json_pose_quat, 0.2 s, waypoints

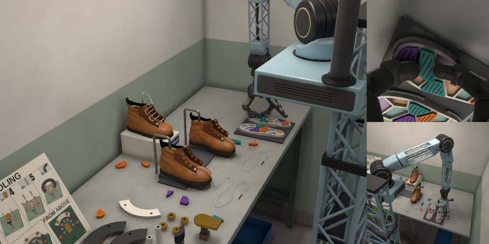R 423 -400 32, -3 -5 -100, -84 -54 5, 17, tips 0 -23 158, 30 112 167, 0 17 161, -30 117 163. Camera -323 1329 945, 51 -74 -45, -83 -55 -3
{"arm": {"position": [0.423, -0.400, 0.032], "rotation": [0.027, 0.879, -0.476, -0.001], "gripper": 0.017, "thumb": [0.000, -0.023, 0.158], "index": [0.030, 0.112, 0.167], "middle": [0.000, 0.017, 0.161], "ring": [-0.030, 0.117, 0.163]}}

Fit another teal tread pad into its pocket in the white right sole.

{"arm": {"position": [0.423, -0.400, 0.031], "rotation": [0.028, 0.879, -0.476, -0.001], "gripper": 0.014, "thumb": [0.000, -0.021, 0.157], "middle": [0.000, 0.016, 0.161], "ring": [-0.030, 0.117, 0.164]}}
